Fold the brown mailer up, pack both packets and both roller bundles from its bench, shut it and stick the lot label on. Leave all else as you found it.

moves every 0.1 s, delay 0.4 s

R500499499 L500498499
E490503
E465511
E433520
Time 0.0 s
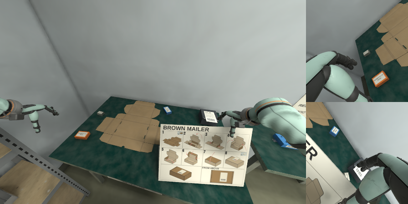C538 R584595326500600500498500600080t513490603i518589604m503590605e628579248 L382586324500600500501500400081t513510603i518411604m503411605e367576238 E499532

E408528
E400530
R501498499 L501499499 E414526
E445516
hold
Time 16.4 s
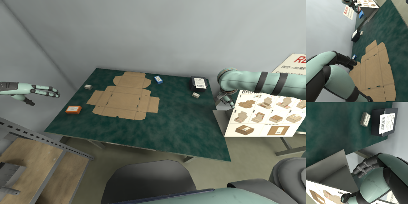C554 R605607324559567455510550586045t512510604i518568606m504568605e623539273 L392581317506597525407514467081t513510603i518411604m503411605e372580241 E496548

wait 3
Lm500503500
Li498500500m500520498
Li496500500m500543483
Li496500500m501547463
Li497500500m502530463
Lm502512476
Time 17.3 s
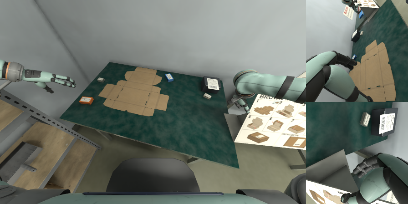C555 R612607316556567450516550585045t512510604i518568606m504568605e626538264 L399580325508597524405514474081t513510603i518411604m503412605e373580251 E500549

hold
Lm500501495
hold
Rt500498501i499503500m500498499
Rt500493501i498509500m500486493
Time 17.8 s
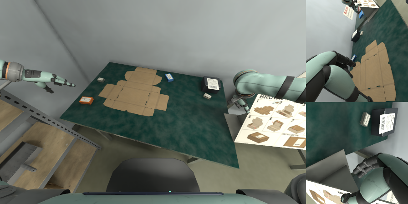C555 R612607316556567450516550585045t512510604i518568606m504568605e626538264 L399580325508597524405514474061t513510603i513411604m505462567e373580251 E500549

Rt500486500i496516499m500473478
Rt501483499i496515499m501472464
Rt500486498i496512498m501482469
Ri498506498m500494482
Rt500497499m501498493
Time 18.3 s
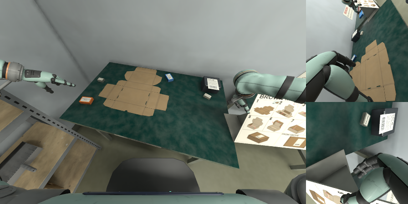C555 R612607316556567450516550585047t512508605i517571606m504564604e626538264 L399580325508597524405514474061t513511603i513411604m505463563e373580251 E500549

Rm500500495
hold
Rt500504501i500499500 Lt500499500i500501500
R487500500502496503500t500509499i500494498m500500499 L510504498499499501500t500494501i500506501
R469502501505491507500t500513495i500489491 L524512498498498501500t500491499i499511497e509515503
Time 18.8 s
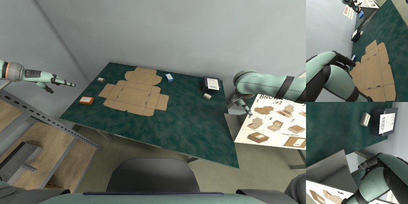C555 R612607316556567450516550585058t513490603i513586605m505536566e626538264 L399580325508597524405514474061t513511603i513411604m505463563e373580251 E500549

R460503502507488510500t500514489i500490490 L532517499498497501500t500488494i500515489
R458504502507487511500t500512489i500492489 L534518499498496501500t500487488i500513487
R458505502507487511500t500508499i500494500m500500499 L534518498498496501500t500489490i500507493
R458505502507487510500t500500497i500500497 L534518498498496501500t500492498i500505499m500500499
R458504502507486510500t500502498i500499499 L534518498498496501500t500500498i500501498m500501500e514517505
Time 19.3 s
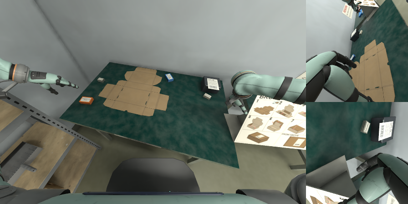C555 R605608317555571456508547588046t513499603i513577604m505537563e626539264 L404583325507597522405513472052t513505604i513418605m505463563e375583251 E500549

R458504502507486511500t500509496i501491496m500500498 L533517498498497501500t500498498i500501499e516518506
R459505502507487511500t500499498i500500497m500500501 L533517499497497500500t500491497i501508498m500500498e516516507
R458505502507487511500t500501499i500499499m500500501 L533518499497496500500t500501498i500499499m500499500e516515506
R458505502507487511500t500496498i499504498 L533518498498496501500t500501498e516515506
R459505502507487511500 L533517498498496501500m500500501e517514506
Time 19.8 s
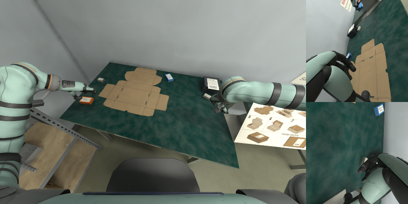C555 R582611320549585480478534591031t513509594i513570594m505537562e625543268 L422594325502598519407509464030t513490595i513433594m505463562e381592253 E500549

R459505502507487511500t500498499 L533517498498496501500e519514507
R459504503507487510500i500501500 L533517498498497501500e521514507
R459505502507487510500 L533518498498497501500
R459505503507487511500 L533518499498496501500
R459506503507487511500 L533518498498496501500
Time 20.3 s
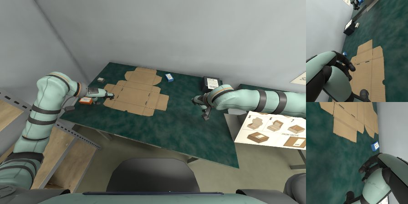C555 R558615322533594502451516586028t513511591i513568591m505537562e622551273 L440605324500599514410505457029t513489591i513432592m505463562e390600256 E500549

R459506503507487511500 L533517498498496501500e526514505
R471503502506491508500 L524512498
R489501500503496503500
R498499499
L499498499
